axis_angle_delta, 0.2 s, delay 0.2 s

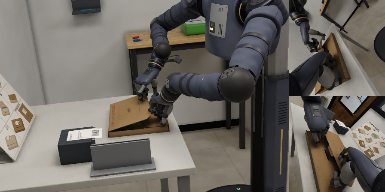R 361 -154 54, 10 5 -99, 88 46 11, 27, tips 16 18 107, 16 76 108, 6 43 75, -10 41 66, -22 39 60. L 371 7 18, 31 -6 -95, 16 99 -1, 9, tips 15 -30 103, 18 -63 104, 7 -43 72, -10 -40 65, -22 -39 58. Camera 812 1284 616, -27 -90 -34, -94 32 -9

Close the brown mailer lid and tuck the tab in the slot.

right position: 0.6 -0.3 -1.8; rotation: 0.48 -0.85 -0.21 2.5; gripper: 2.7; thumb: 0.0 0.1 0.0; index: 0.0 0.1 0.0; middle: 0.0 0.0 0.0; ring: 0.0 0.0 0.0; little: 0.0 0.0 -0.1
left position: 0.2 0.4 -1.5; rotation: 0.91 0.21 0.36 1.1; gripper: 1.3; thumb: 0.1 0.2 0.3; index: -0.1 -0.3 0.4; middle: 0.0 0.0 0.0; ring: 0.0 0.0 0.0; little: 0.0 0.0 -0.1
